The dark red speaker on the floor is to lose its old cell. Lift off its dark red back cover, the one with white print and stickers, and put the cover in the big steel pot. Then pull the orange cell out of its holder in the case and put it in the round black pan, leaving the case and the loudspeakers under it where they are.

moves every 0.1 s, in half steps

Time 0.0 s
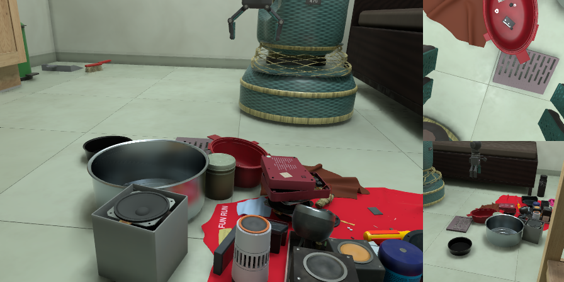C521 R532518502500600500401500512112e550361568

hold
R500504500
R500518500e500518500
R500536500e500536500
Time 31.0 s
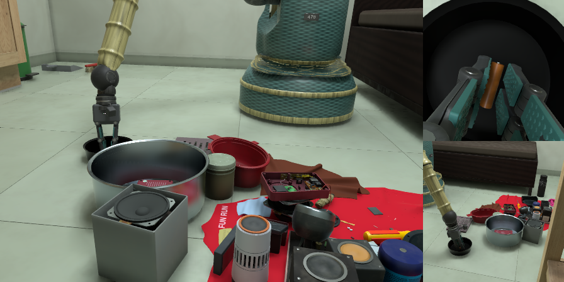C521 R419607509504597476401500483019e448451582

hold
hold
hold
R500492503e507488495
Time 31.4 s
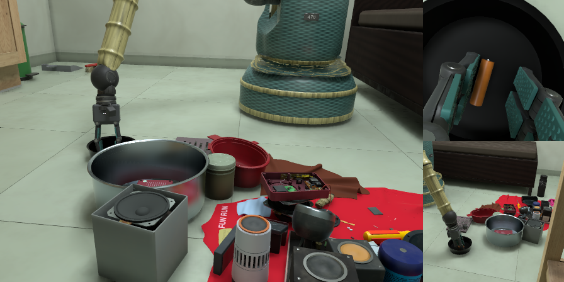C521 R419607509504597476401500483042e448451582

R500476503e507476498
R502450501e504458508
R499426507
R497410513
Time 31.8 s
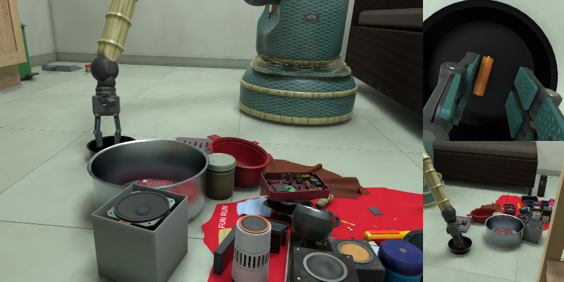C521 R419598510504597475401500483042e449442584

R495406525
R495418530
R495436527
R497462519
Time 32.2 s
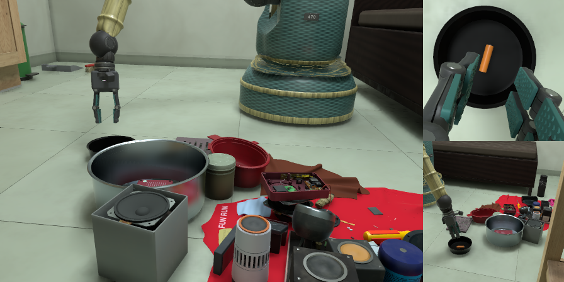C521 R418581515504597475401499483042e450427591

R498484509
hold
R500500500
hold
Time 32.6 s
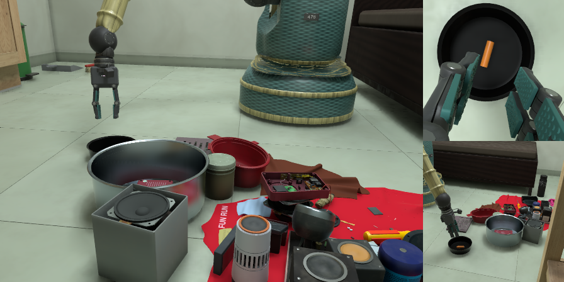C521 R418579516504597476401500483042e450425592

hold
R500498500
hold
hold
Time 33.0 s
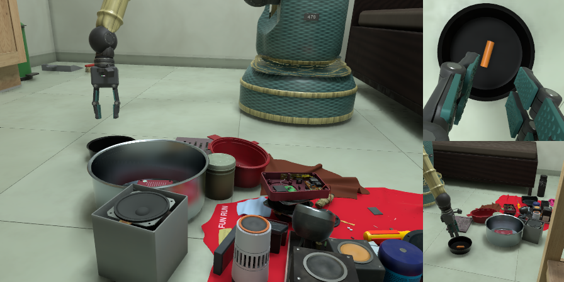C521 R418579516504597476401500483042e450425592

hold
hold
hold
hold
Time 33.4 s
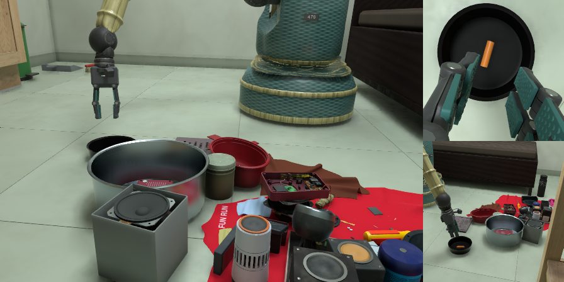C521 R418579516504597476401500483042e450425592

done
